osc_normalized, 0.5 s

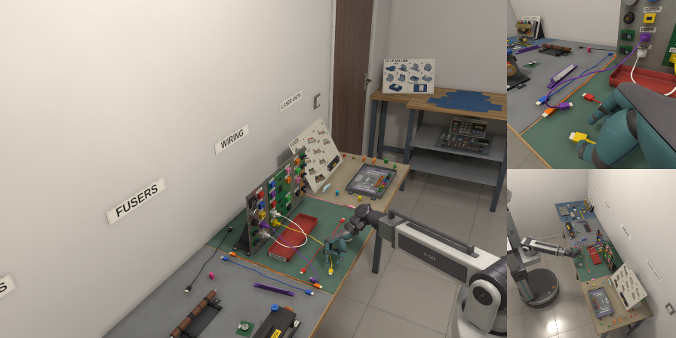R 564 -180 894, -5 64 -77, 100 7 0, 11, tips 15 26 122, 15 69 123, 6 36 86, -8 31 78, -19 32 71. Base. Camera 373 1015 1964, 34 -81 -47, -93 -35 -6

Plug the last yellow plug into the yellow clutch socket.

[0.003, 0.048, -0.180, 0.000, -0.001, 0.016, 0.76, 0.000, 0.000, 0.000, 0.000, 0.000, 0.000, 0.000, 0.000, 0.000, 0.000, 0.000, 0.000, 0.000, 0.000, 0.000, 0.000, 0.000, 0.000]
